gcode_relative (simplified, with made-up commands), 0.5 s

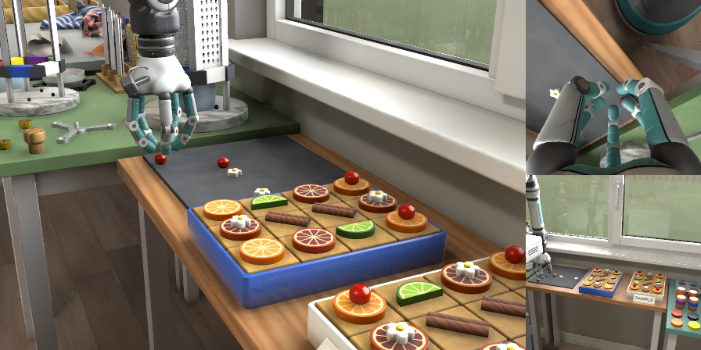R 492 101 62, 0 -1 -100, 11 99 -1, 30, tips 0 -23 146, 21 -7 146, 13 18 146, -13 18 146, -21 -7 147. Base. Camera 212 -940 400, 38 85 -35, 91 -41 -1

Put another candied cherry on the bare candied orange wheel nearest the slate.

G91 G1 X4.0 Y41.6 Z-4.4 A0.1 B-0.1 C-0.6 S30.8
